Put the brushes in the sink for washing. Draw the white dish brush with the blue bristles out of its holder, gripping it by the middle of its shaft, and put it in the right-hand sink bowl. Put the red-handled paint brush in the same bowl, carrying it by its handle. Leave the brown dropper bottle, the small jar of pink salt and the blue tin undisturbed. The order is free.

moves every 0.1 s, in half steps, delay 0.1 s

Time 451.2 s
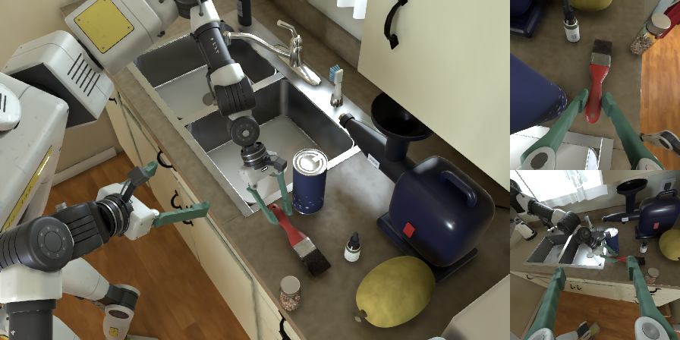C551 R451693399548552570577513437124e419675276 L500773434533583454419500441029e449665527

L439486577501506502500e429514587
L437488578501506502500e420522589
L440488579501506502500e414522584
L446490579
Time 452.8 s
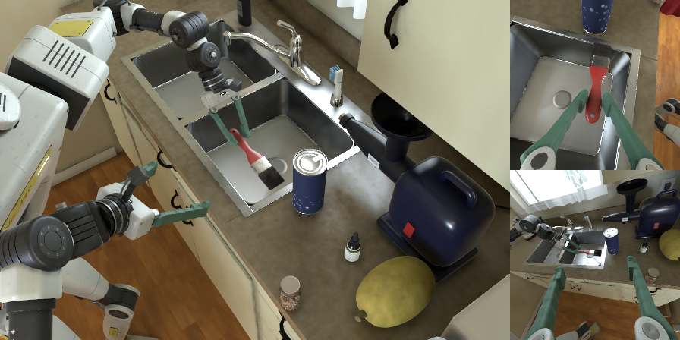C551 R451694400548552570577513437124e419675276 L475771500536583458424500435029e384709570

L526514538500462500500
L527514534500462500500
L525514528500462497500
L524512524500464497500
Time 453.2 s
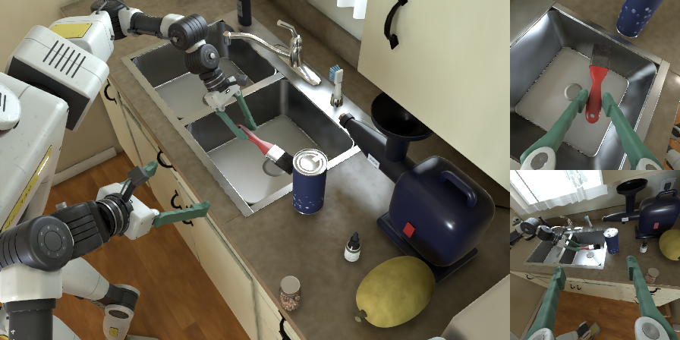C551 R451694400548552570577513437124e419675277 L480774508546583469445499416029e382712569

L520512522499468498500
L517508518500476500500
L512504511500484500500
hold
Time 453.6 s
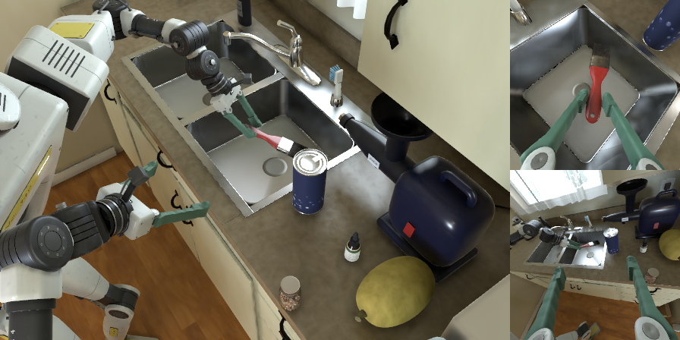C551 R451694400549552570577513437124e419675277 L485777513553583481466500406029e383711569

L501500502
L500500500
hold
L500502500
L500514500
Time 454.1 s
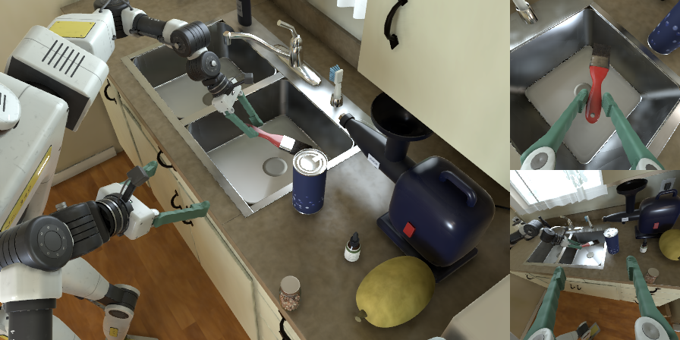C551 R451694400548552570577513437124e419675277 L485777514553583482469500405029e384710569

L500528500
L500548500500500497500
L500568500e496506498
L502584499e503506498
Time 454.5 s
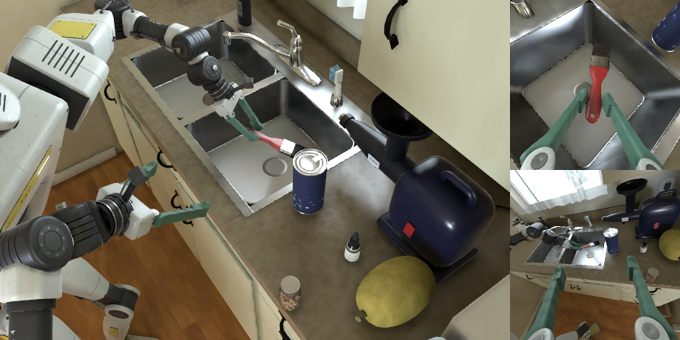C551 R451694400548552570577513437124e419675277 L485783514553583482469500405029e383712569

L500594500e505520493
L500596500e501540489
L500592500e495558484
L502578499
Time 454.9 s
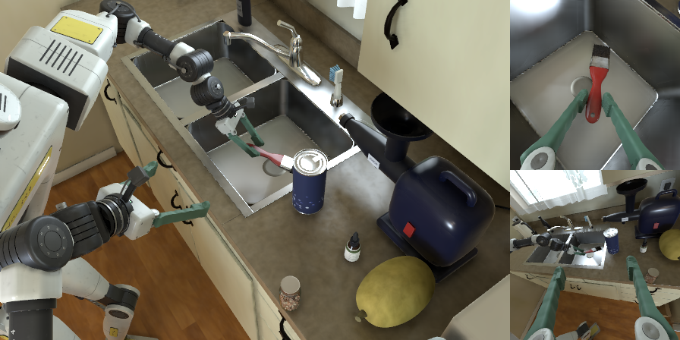C551 R452694400549553570577513437124e419675277 L486802514553583483469500405029e385715568

L499566498
L499554498
L499546498
L499540498
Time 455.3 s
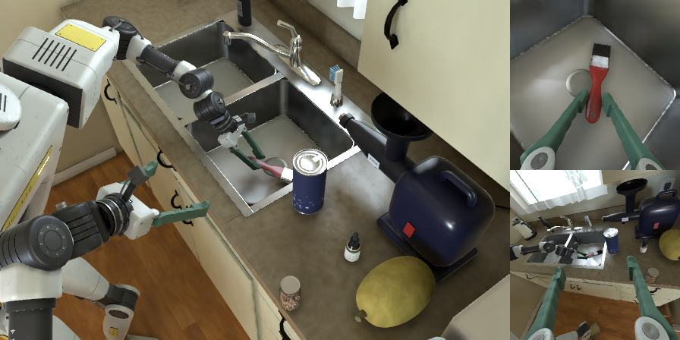C551 R451694400549552570577513437124e419675277 L486817514554582482469500405029e383727565

L500534500
L500526500
L500520500501500502529
L500512500
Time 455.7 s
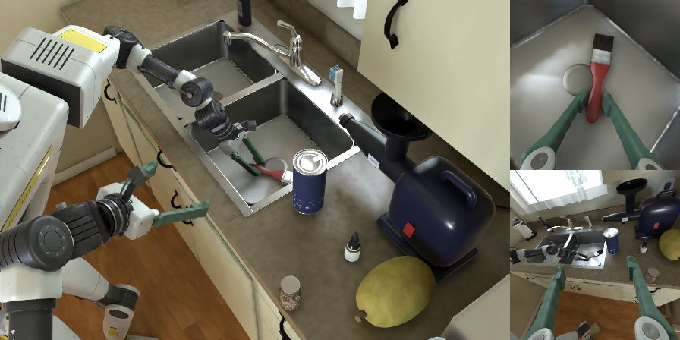C551 R451694400548552570577513437124e419675277 L486824513554582482469500405029e382732562

hold
hold
hold
hold
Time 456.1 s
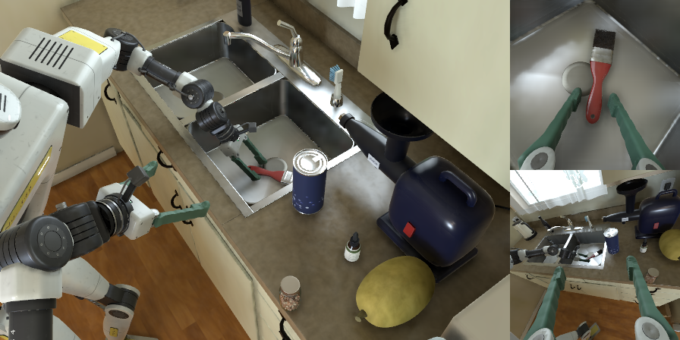C551 R451694400548552570577513437124e419675277 L486825513554583483469500405058e382733561

hold
hold
L500484500
L501464502499498498500
L509440508498496491500
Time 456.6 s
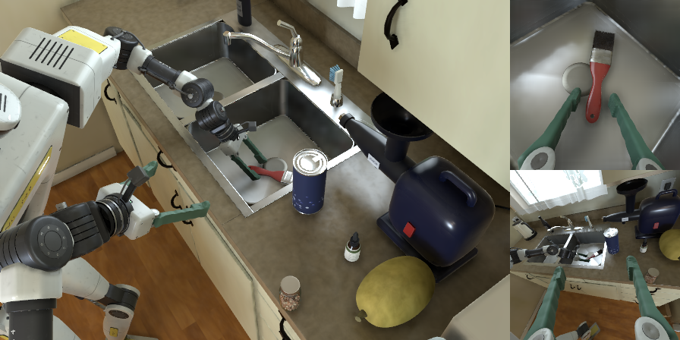C551 R452694400548552570577513437124e419675277 L486823513554582483469500405058e382733562

L517424512498492484500e478460520
L528414519497490474500
L540414527497486467500
L554418539494484464500
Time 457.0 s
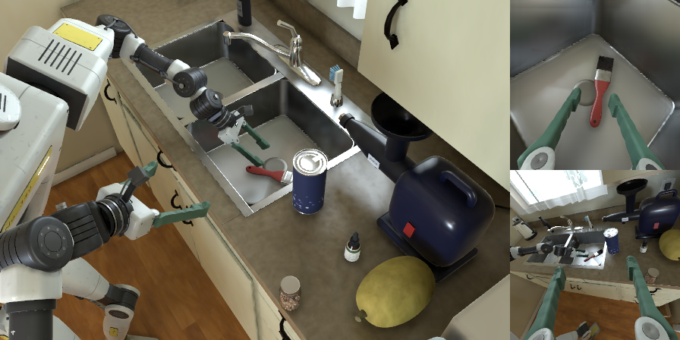C551 R451694399548552570577513437124e419675276 L490807517566574485475503403058e378724566

L566422547494484464500
L574428554496484463500
L578432556496484463500
L577436558497486464500
